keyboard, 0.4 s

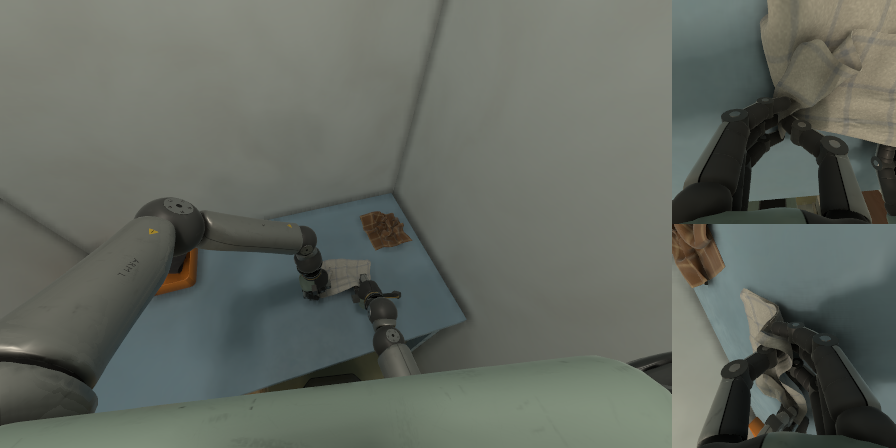R 92 820 352, -12 75 65, 10 66 -74, 0, tips 0 -6 145, 23 -4 144, 0 10 150, -23 -4 144. L -64 824 331, 5 100 1, 99 -5 15, 0, tips 0 6 143, 23 -2 144, 0 -12 148, -23 -5 145. Base. Head -6 53. Camera 1650, 0 80 60, 100 0 0

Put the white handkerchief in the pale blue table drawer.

R> d1 f2 s9 L> d2 f2 s9 j1
